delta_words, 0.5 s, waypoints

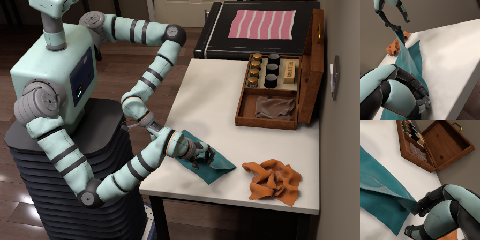R -29 1000 1015, 7 100 5, 81 -8 58, 26, tips 12 20 105, 18 59 105, 3 59 105. L -167 1076 1176, 7 100 -4, -87 8 49, 3, tips 14 -34 101, 18 -48 103, 4 -52 104. Base. Camera 1087, -6 62 78, 100 10 0

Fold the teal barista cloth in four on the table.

R right 0 close 1t500500500i500500500m500500500 L right 3 near 2 tipright 1 close 3t501494499i500504499m500503500 B500500500
